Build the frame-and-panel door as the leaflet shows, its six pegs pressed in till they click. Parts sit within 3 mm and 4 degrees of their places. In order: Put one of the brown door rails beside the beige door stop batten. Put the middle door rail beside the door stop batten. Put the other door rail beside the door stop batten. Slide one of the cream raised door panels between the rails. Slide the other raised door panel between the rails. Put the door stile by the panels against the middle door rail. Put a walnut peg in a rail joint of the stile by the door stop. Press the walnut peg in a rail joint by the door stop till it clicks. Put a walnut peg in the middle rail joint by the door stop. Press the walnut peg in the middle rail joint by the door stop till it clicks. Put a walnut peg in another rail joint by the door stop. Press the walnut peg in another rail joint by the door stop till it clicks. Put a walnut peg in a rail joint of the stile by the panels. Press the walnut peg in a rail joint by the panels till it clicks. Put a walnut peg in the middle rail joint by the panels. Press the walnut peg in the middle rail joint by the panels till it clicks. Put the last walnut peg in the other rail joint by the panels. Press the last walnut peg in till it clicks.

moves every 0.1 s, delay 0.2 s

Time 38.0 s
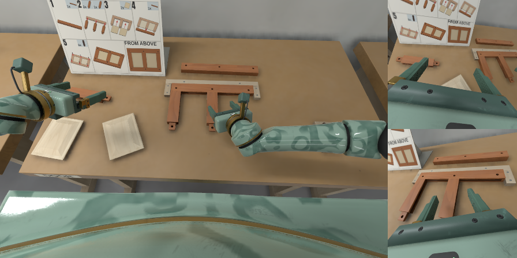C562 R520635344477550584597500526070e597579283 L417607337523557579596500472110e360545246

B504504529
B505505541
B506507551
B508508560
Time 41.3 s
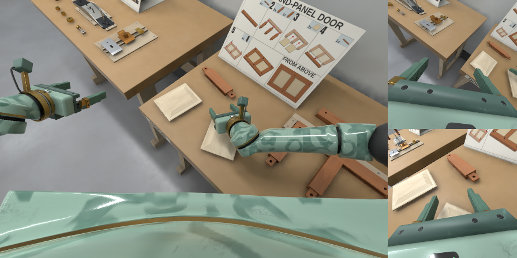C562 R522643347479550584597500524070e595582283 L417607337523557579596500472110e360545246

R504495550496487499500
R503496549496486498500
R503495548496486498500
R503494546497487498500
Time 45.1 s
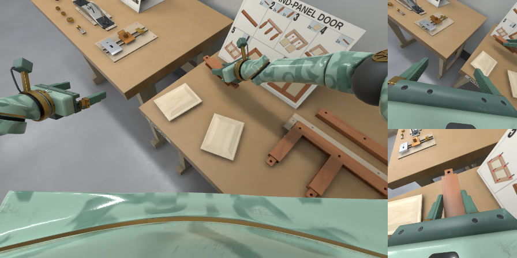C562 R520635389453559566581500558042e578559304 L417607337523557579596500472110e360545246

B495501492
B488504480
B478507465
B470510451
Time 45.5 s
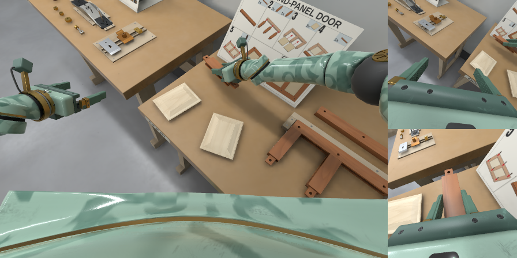C563 R520635388453559566581500558042e578559303 L417607337523558579596500472110e359545245

B463513439
B458515431
B454516425
B453516423
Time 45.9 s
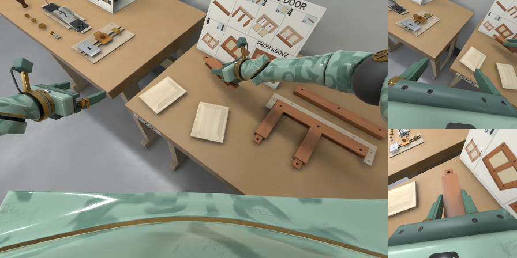C562 R520635389453559566581500558042e578559303 L417607337523557579596500472110e359545246

B455516425
B457515429
B462513437
B468511448
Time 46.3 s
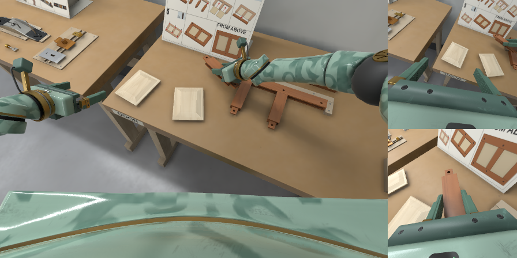C562 R520634389453559566581500558042e578560304 L417606338523557579596500472110e359545246

B476508461
B485505476
B494502490
hold
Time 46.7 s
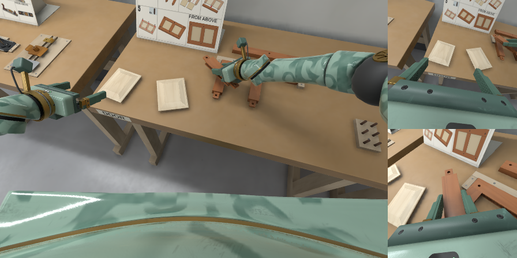C562 R520634389453559566581500558042e579560304 L417606338523557579596500472110e360545247

hold
hold
hold
R520501491500507500500
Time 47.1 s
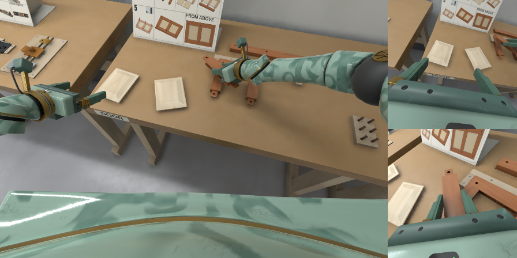C562 R520635389453559566581500558042e578559303 L417607337523557579596500472110e360545246

R539505484500515500500
R549506479500518500500
R549506478500518500500
R549505479500519500500
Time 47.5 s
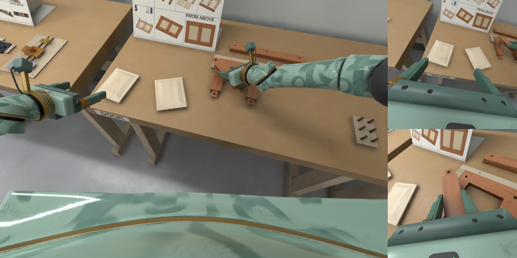C562 R533636383465559573590500544042e589559300 L417607337523557579596500472110e359545246

R548505480500519500500
R549506479500518500500
R549506479501518500500
R549506479501519500500
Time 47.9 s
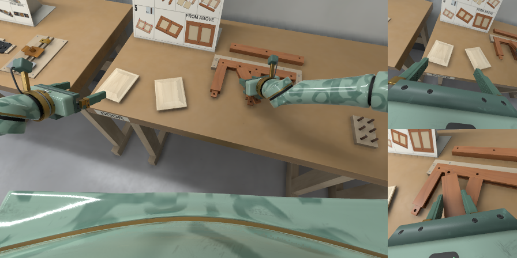C562 R554638375485559579598500519042e602560292 L417607337523557579596500472110e360545246

R548506480500519500500
R548506480500518500500
R548505480500518500500
R544504481500517500500
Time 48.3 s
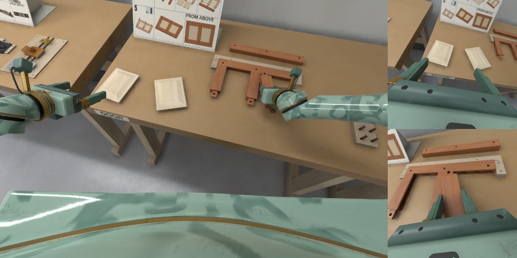C562 R574641367506559581600500492042e610563283 L417607337523557579596500472110e360545246

R536504484500514499500
R521502491500508499500
R508501497
hold
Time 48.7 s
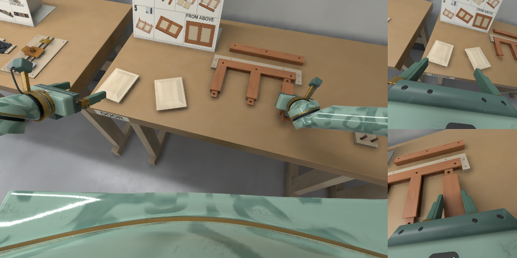C562 R589643360522558578596500473042e614564278 L417607337523557579596500472110e359545246

hold
hold
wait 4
R508503504e499497503
R514506508500499500500
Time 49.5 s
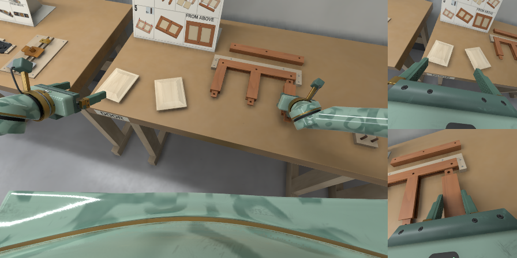C562 R589643360522559578596500473042e615564277 L417607337523557579596500472110e360545246

R512508508
R505509505
R501510504
R501510505
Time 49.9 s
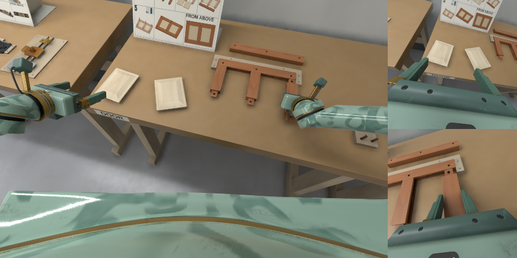C562 R593646363521559578596500474042e613564279 L417607337523557579596500472110e359545246

R502507507
R502503509
R503500511
R503499512
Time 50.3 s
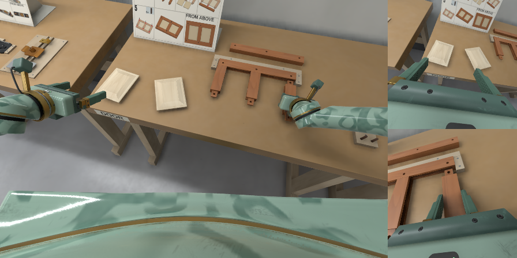C562 R594649366521559578596500474042e610566281 L417607337523557579596500472110e360545246

R504499513
R504499512
R504499511
R503499509
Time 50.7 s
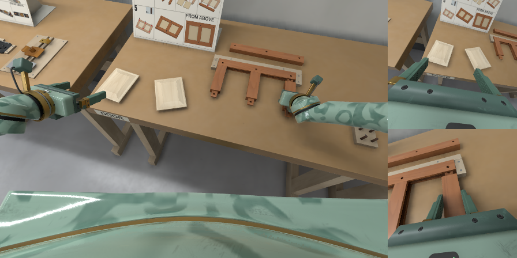C562 R595649371522559578596500474042e608567283 L417607337523557579596500472110e360545246

R502499505
hold
R501499502501500500500
hold
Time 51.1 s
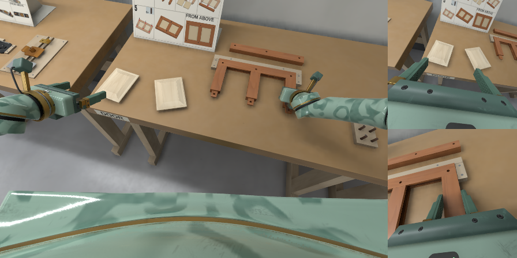C562 R596650374521559578597500474042e607567285 L417607338523557579596500472110e360545246

hold
R500499500500500500518
R500499499
hold
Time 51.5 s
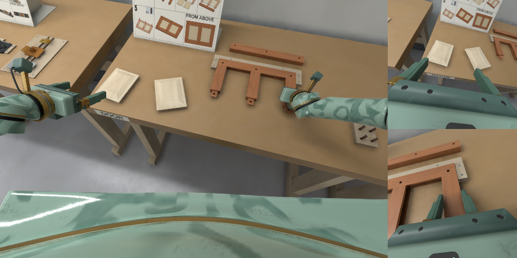C562 R596650374521559578597500474042e607567284 L417607337523557579596500472110e360545246

hold
hold
hold
hold
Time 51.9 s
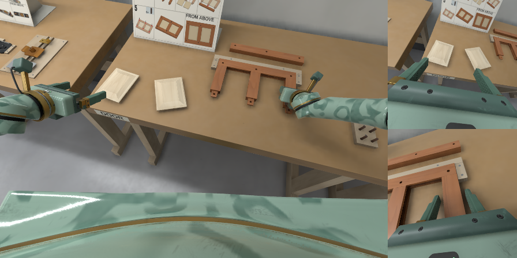C562 R596649374521559578597500474060e607567284 L417607337523557579596500472110e360545246

R500484497 L494513509496493501460
R500469494500499500500 L487526518491487502460
R501462487500496500500 L484533522488484502460
R500464480500494500500 L484533521488483502479
R501468469501492500500 L484533520489483501500
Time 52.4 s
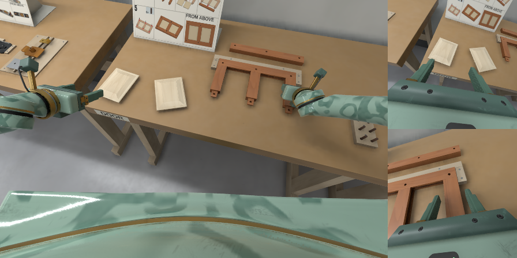C562 R596641372520559578597500475060e614560281 L413614342513564576599500483070e362553252

R501473461501490500500e530477465 L484533520488483500500
R501480454500488500500 L484532520488483500500
R501485451500487500500 L485530519489484500500
R502486449500487501500 L490519512493490500500
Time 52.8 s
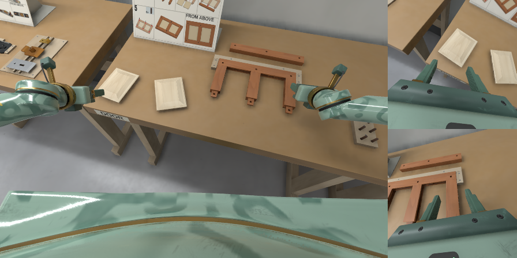C562 R596629358511558581599500487060e626551267 L407627351496576565600499507050e369563263

R501486448501487501500 L496507504
R501486448501487501500 L499500499500499500500
R501486448501486500500
R501487448500486500500
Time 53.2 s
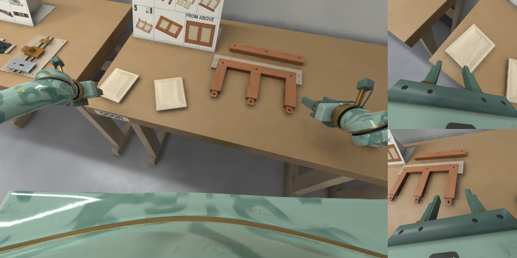C562 R597623337496558582600500505060e634544246 L403634355489581558598500519050e372566267

R500488452500487500500
R500492468500492501500
hold
R499500499500499500500
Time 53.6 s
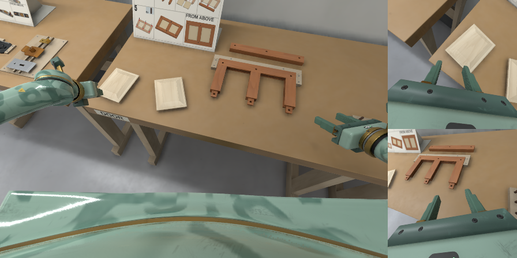C562 R597618318482557580597499522060e635537228 L403634355489581558598500519050e372566267

R500500501
hold
hold
hold
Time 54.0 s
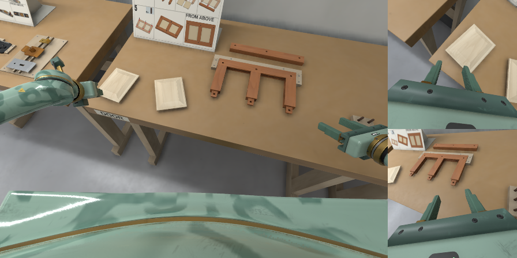C562 R597618316481557580597500524060e635537227 L403634355489581558598500519050e372566266

B500498497
B499490490
B497480480
B495470470
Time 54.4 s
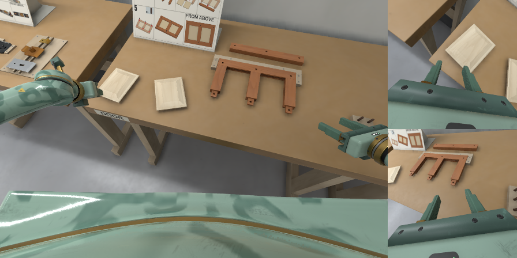C562 R598618316481557580597500524060e637537226 L403634355489581558598500519050e374566267

B494462461
B494458457
B493456455
B493458457
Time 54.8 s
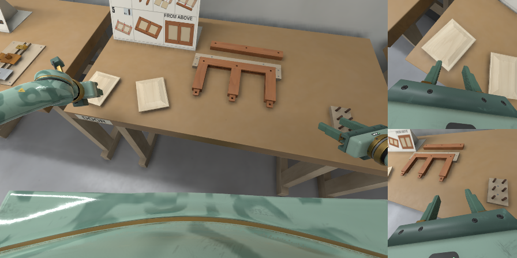C562 R597618316481557580597500524060e638537225 L403634355489581558598500519050e375566268

B494462461
B496470468
B497479478
B498490490
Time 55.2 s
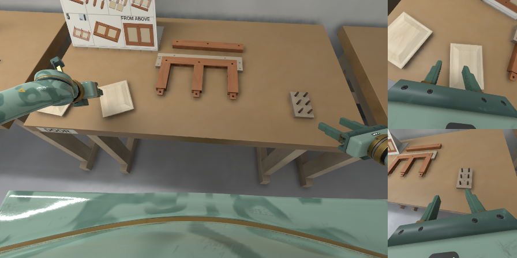C562 R597618317480557580597500524060e636537226 L403634356488581558598500519050e373566268

hold
hold
hold
hold
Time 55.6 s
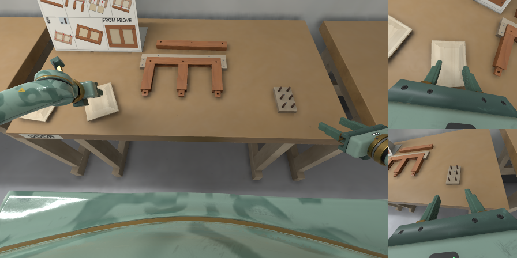C562 R597618317481557580597500524060e635537227 L403634356488581558598500519050e372566267

hold
hold
hold
hold
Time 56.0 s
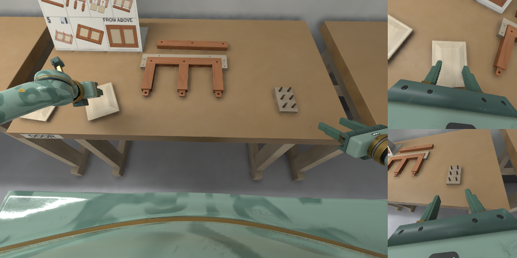C562 R597618317481557580597500524060e635537227 L403634355489581558598500519050e372566267

hold
L497512510
L494524519
L495528518
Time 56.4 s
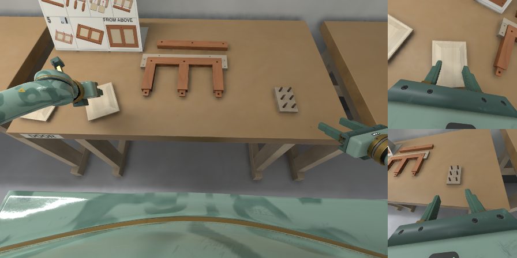C562 R597618317481557580597500524060e635537227 L403634356489581558598500519050e373567267

L497525511
L498522504
L502517499
L515510487500506500500
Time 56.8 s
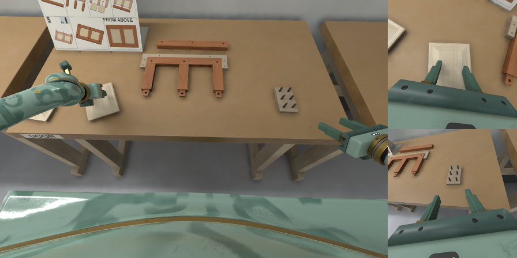C562 R597618316481557580597500524060e635537227 L401646362489581558598500519050e378573271

L531511474499514500500
L539511466498518500500
L541511464497519500500
L542511464497519500500
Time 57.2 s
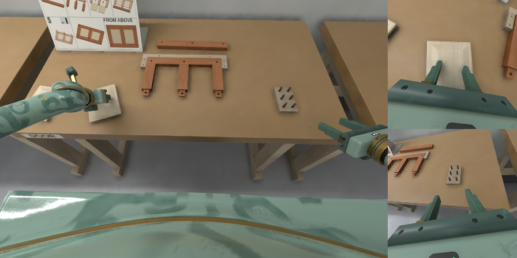C562 R597618317481557580597500524060e635537227 L409646357495579561600500508049e376573268

L543511466497518500500
L542511473497514500500
L538511482497510500500
L529511489
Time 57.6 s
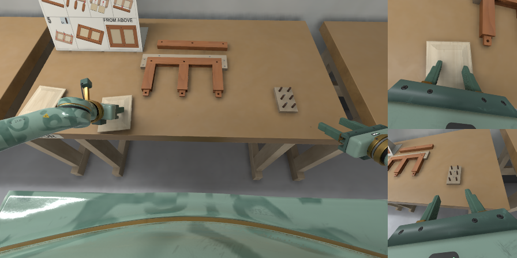C562 R597618317481557580597500524060e635537228 L425647345509579560599500484049e375573265

L517511493497503500500
hold
L505511496
hold
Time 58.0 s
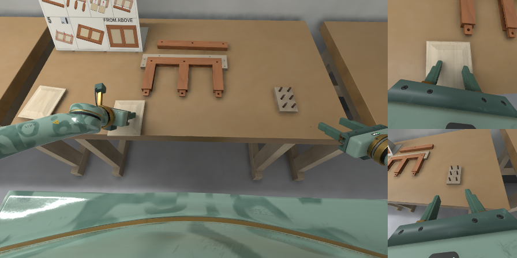C562 R597618317481557580597500524060e635537228 L433647342513579560598501478048e376575266

hold
L521510497
L537510497
L545509498497502501500
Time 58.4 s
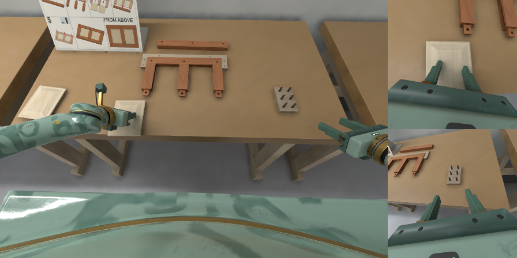C562 R597618317481557580597500524060e636537228 L436647342513579559597500478048e377576267

L544509499
L544508500
L543508499498501500500
L539507499
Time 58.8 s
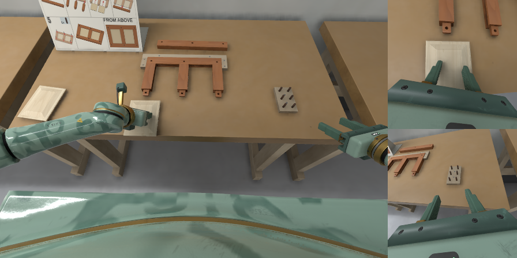C562 R597618317481557580597500524060e636537228 L453647343514580558597500476048e387583273

L532507499499501500500
L521507499
L511505498
L505495497
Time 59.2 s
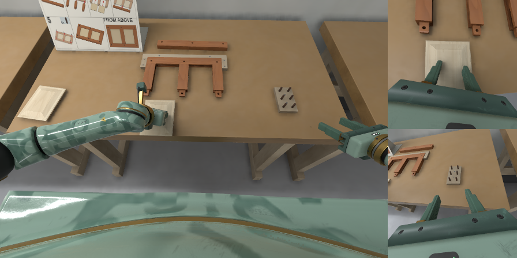C562 R597618317481557580597500524060e635537227 L465647343514580558597500476049e395588276

L503486494501500500527
L499483485507496499500
L497491473512493497500
L496497468516491497500
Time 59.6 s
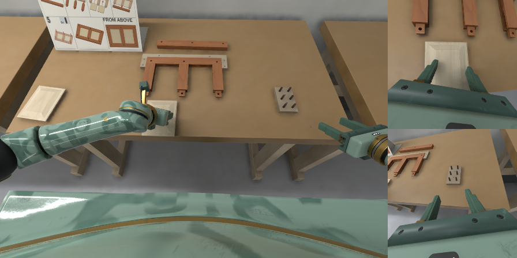C562 R597618316481557580597500524060e635537227 L466643339514578561597500477076e394588274

L496499467517491497500
L497500467516491498500
L497501468516491498500
L498504474513492499500
